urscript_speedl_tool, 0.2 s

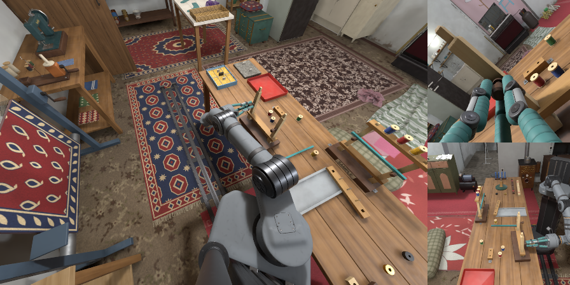R 227 676 684, 88 6 47, 47 9 -88, 18. Base. Camera 853, 0 86 52, 100 0 0

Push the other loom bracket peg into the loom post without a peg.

speedl(in_tool([0.000, 0.001, 0.006, 0.00, 0.01, -2.04]), a=5)
rq_move(235)
set_base([0.000, 0.000, 0.00])
